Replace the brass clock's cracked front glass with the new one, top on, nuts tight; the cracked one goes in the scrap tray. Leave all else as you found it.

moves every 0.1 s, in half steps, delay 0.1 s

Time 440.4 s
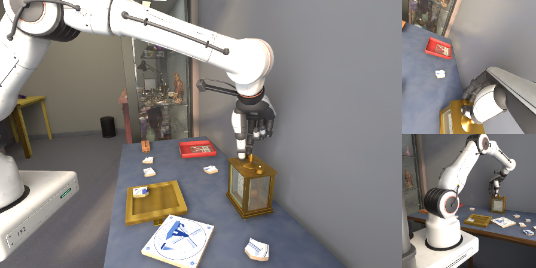C517 R532559398500600500539500592015t521547677i534582678m509584678r486557593l470555584e423471367

R497498499500526500500t501509498r500500496
R497498499500540500500r500500496l501501496
R498498501499552498500t501509498i499496499r500500496l501501496
R498498501499558498500t501510497i499495499m500495498r500501496
R496498499499562498500t501511497r500501496l500501497
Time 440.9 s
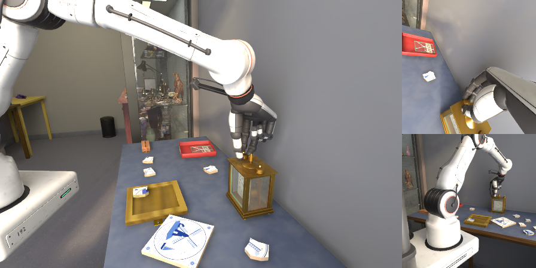C517 R532559398499600500568500573014t521548677i534582678m509584678r486557587l470556578e417465369

R497498499497556499500t502511497r499501496l500501497
R498498501497548499500r499501496l500501497
R497498499497546499500r499501497l500501497
R497498499497544499500
R497498499497542499500r500502498l500501498
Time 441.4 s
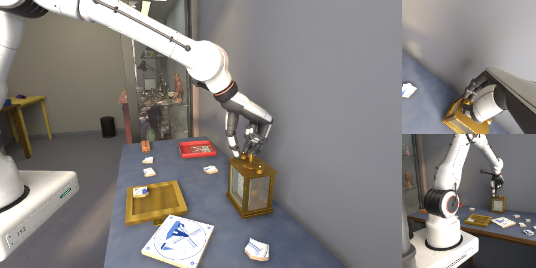C517 R532559399499600501595501531014t521549677i534582678m509584678r486558581l469558574e407459372

R497498499497540499500
R498498501497540499500
R497498499497540499500i498494498r499502499
R497498499498542501500
R497498499498544501500
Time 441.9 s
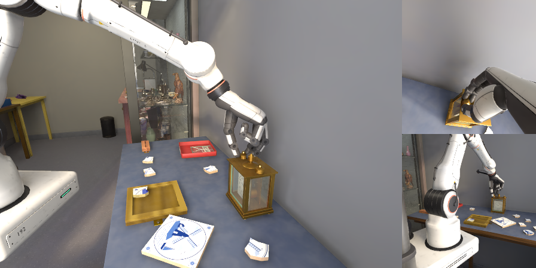C517 R532559399500600501599500489014t521549677i534582678m509584678r485561579l469559572e404458377

R497498499498548501500
R497498499497544499500
R499498498497536499500
R497498499498524501500
hold
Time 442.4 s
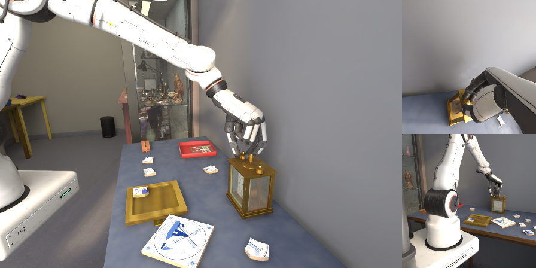C517 R532559399500600500589500455014t521549677i534582678m509584678r485561579l469559572e407460381

hold
hold
hold
R497496497t501505499i500497499m500497499
R497496497500496500500t500499500i500499500m500499500
R497496497500486500500i500501500m500501500
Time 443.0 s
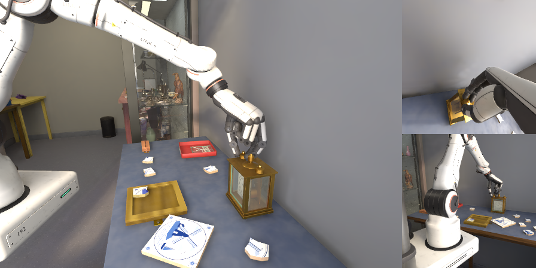C517 R532559399500600500589500455014t522548677i534583679m509585678r485561579l469559572e407460382

R497494497500474500500t500498500i499502500m500502500
R497496497502458499500t500498500i499502500m500503500
R499496498502448499500t500497500i500502500m500503500
R499498498502450499500t500497500i500506499m500505499r500497504l501498504
R499496498502456499500m500502500r501496505
